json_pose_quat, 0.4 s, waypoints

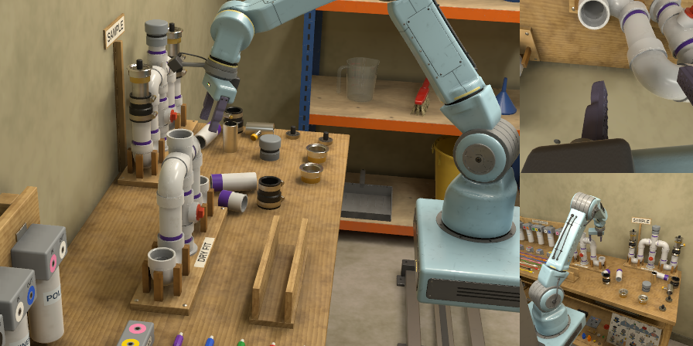R 641 38 252, 27 14 -95, -42 91 1, 63. Base. Camera 320 1687 903, 11 -90 -42, -99 -14 3
{"arm": {"position": [0.641, 0.038, 0.252], "rotation": [0.151, -0.211, 0.965, 0.040], "gripper": 0.063}, "base": [0.000, 0.000, 0.000]}

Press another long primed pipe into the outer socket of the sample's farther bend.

{"arm": {"position": [0.622, -0.077, 0.157], "rotation": [0.214, -0.163, 0.961, 0.067]}}
